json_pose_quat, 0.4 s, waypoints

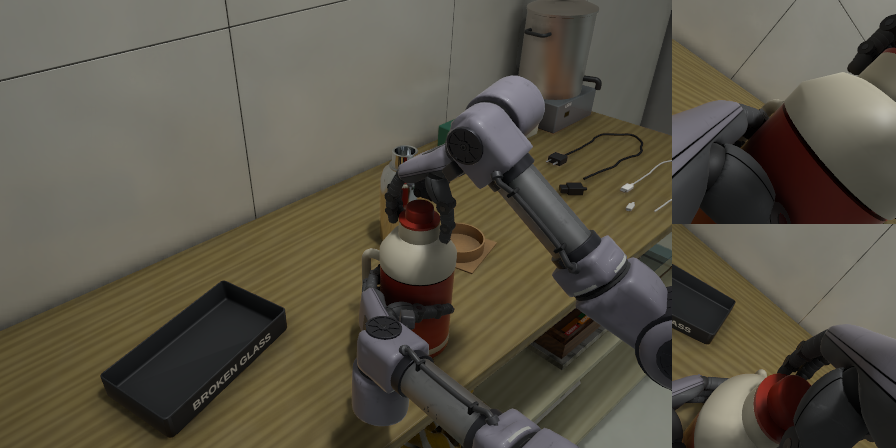R 668 -172 1010, 0 1 -100, 100 -9 0, 72, tips 15 3 124, 24 90 126, 5 90 126, -11 40 66, -27 37 60. L 669 -168 885, -10 -98 -18, -99 10 -1, 96, tips 15 17 121, 26 -108 121, 5 -107 124, -16 -108 121, -40 -101 102. Base. Camera 295 433 1484, 55 -62 -56, -76 -64 -4
{"right": {"position": [0.668, -0.172, 1.010], "rotation": [0.005, -0.739, -0.674, -0.003], "gripper": 0.072, "thumb": [0.015, 0.003, 0.124], "index": [0.024, 0.090, 0.126], "middle": [0.005, 0.090, 0.126], "ring": [-0.011, 0.040, 0.066], "little": [-0.027, 0.037, 0.060]}, "left": {"position": [0.669, -0.168, 0.885], "rotation": [0.475, 0.511, -0.571, 0.432], "gripper": 0.096, "thumb": [0.015, 0.017, 0.121], "index": [0.026, -0.108, 0.121], "middle": [0.005, -0.107, 0.124], "ring": [-0.016, -0.108, 0.121], "little": [-0.040, -0.101, 0.102]}, "base": [0.000, 0.000, 0.000]}

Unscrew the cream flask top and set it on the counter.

{"right": {"position": [0.669, -0.172, 1.011], "rotation": [0.001, -0.946, -0.324, -0.001], "index": [0.025, 0.090, 0.126]}, "left": {"position": [0.669, -0.168, 0.884], "rotation": [0.474, 0.517, -0.569, 0.430], "gripper": 0.095, "thumb": [0.016, -0.010, 0.127], "index": [0.031, -0.094, 0.124], "middle": [0.006, -0.092, 0.125], "ring": [-0.018, -0.099, 0.123], "little": [-0.048, -0.097, 0.104]}}
